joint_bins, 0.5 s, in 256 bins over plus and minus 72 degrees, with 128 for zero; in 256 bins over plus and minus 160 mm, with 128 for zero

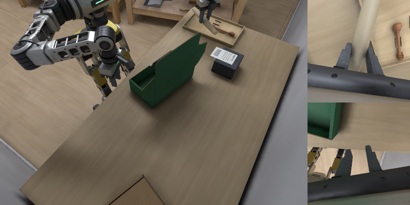R joints 100 44 -82 93 -82 104 20, 468 -213 1060, 0 0 -100, 50 -86 0, 30. L joints 121 66 -114 92 -78 93 3, 443 390 1032, 0 0 -100, 35 93 0, 31. Torso joints 402. Base. Camera 947 -458 1696, -39 37 -84, 69 72 0

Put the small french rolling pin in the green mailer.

128 128 128 128 128 128 128 69 122 101 135 136 136 120 120 1 127 128 128 128
